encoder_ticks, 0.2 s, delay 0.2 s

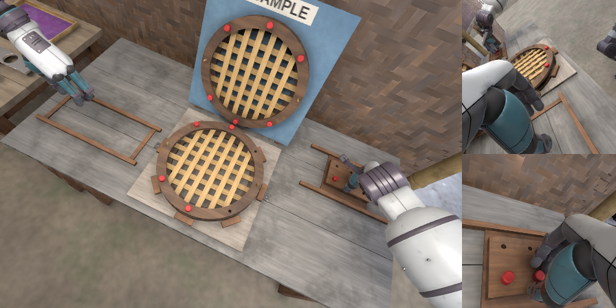R joints 144 60 -115 100 59 -70 81, 834 -424 48, 0 -1 -100, 84 -55 1, 25, tips 21 36 153, 34 81 155, 9 81 154. L joints 150 74 -103 91 134 -89 -75, 655 443 201, 1 -2 -100, 8 100 -2, 42, tips 21 -26 153, 29 -89 154, 6 -89 155. Torso joints 277. Base. Camera 386 -57 729, 48 7 -87, 37 -92 13
3684,2734,739,3187,2720,1255,2970,25,21,36,153,34,81,155,9,81,154,3756,2885,872,3088,3571,1038,1199,42,21,-26,153,29,-89,154,6,-89,155,277,0,0,2048

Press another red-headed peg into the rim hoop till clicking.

3684,2735,739,3187,2720,1256,2970,15,21,41,153,34,75,155,9,76,154,3756,2885,872,3088,3571,1038,1199,42,21,-26,153,29,-88,154,6,-89,154,277,0,0,2048
